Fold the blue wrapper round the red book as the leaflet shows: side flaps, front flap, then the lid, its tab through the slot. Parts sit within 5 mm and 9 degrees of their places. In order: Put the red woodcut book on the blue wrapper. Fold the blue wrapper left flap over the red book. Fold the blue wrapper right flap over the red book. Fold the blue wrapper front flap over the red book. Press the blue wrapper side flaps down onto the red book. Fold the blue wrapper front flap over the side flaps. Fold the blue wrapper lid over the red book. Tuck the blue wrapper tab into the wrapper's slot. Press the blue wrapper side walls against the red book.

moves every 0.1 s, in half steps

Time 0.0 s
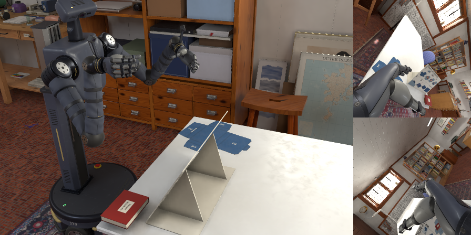C528 R461606570599489496495483402096t515488623i521606624m504606625r487607622l472604602e406697589 L506648677468504405410467529096t515512623i521394624m504394625r487393622l472396602e456701761

R500502500 L500502500
R500498500 L500498500
R500486500e505476496 L500484500e504478499
R500470500e503460497 L500468500e503462500
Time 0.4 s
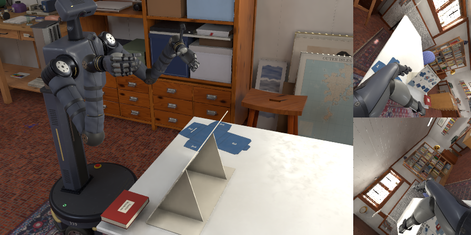C528 R461603570599490496495483402096t515488623i521606624m504606625r487607622l472604602e406695589 L507645677468504405410467529096t515512623i521394624m504394625r487393622l472396602e457700761

R498456501e507448496 L498456501e504452499
R498450501e513442494 L498452501e509450498
R500454500e510444494 L500454500e509450498
R500460500e506450495 L500460500e506454500
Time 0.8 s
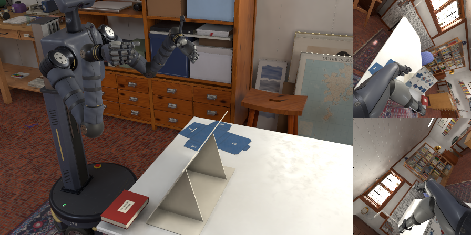C528 R461594570599489496495483402096t515488623i521606624m504606625r487607622l472604602e407685588 L507635677468504405410467529096t515512623i521394624m504394625r487393622l472396602e457690760

R499462498e505454496 L500462500e504456499
R498462501e503454497 L500462500e504456499
R500464500e503454497 L500464500e503456500
R500472500e498462501 L500472500e498462501
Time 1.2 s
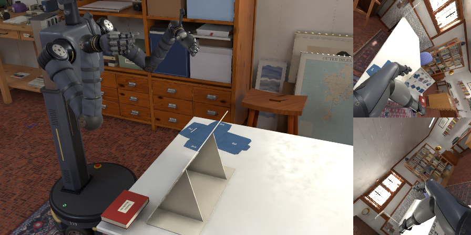C528 R461584570599490496495483402096t515488623i521606624m504606625r487607622l472604602e407676588 L507626677468504405410467529096t515512623i521394624m504394625r487393622l472396602e457681761

R500486500e497476503 L500486500e497474500
hold
hold
hold
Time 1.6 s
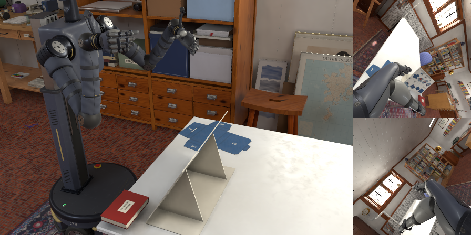C528 R461583570599489496495483402096t515488623i521606624m504606625r487607622l472604602e406674589 L507625677468504405410467529096t515512623i521394624m504394625r487393622l472396602e456678761

hold
hold
B505500500
B516500500
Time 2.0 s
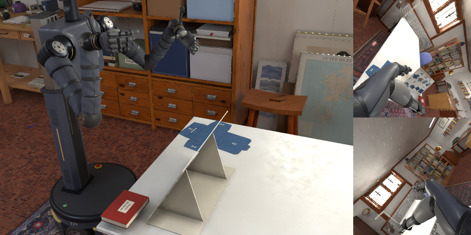C528 R461582570599489496495483402096t515488623i521606624m504606625r487607622l472604602e407674589 L507624677468504405410468529096t515512623i521394624m504394625r487393622l472396602e457678760

B529500501
B541500501
B551500502
B557500502
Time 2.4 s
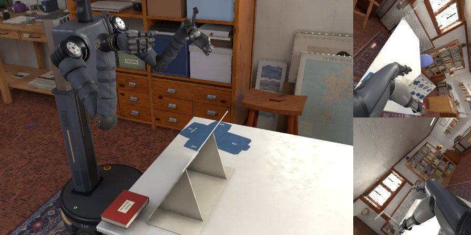C528 R481583564599490497495483402096t515488623i521606624m504606625r487607622l472604602e423674583 L526625671469504405410467529096t515512623i521394624m504394625r487393622l472396602e473678755

B560500502
B559500502
B555500502
B547500501
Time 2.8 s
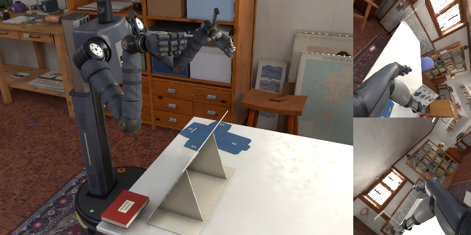C528 R503583557599490497495483401096t515488623i521606624m504606625r487607622l472604602e448674576 L548625665469504405410467528096t515512623i521394624m504394625r487393622l472396602e497678748

B536500501
B523500501
hold
hold
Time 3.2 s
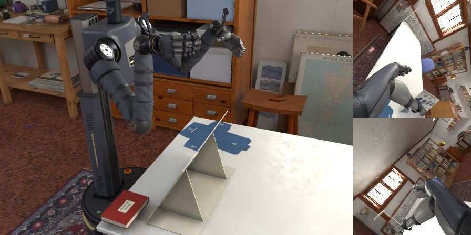C528 R514583554599490497496483401096t515488623i521606624m504606625r487607622l472604602e459674573 L559625662469504405410467528096t515512623i521394624m504394625r487393622l472396602e507678745

hold
R497502500
hold
hold
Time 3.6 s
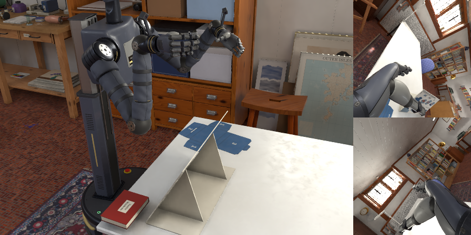C528 R513583554599490497496483401096t515488623i521606624m504606625r487607622l472604602e458674573 L558625662469504405410467528096t515512623i521394624m504394625r487393622l472396602e507678745

hold
L496500501
hold
hold
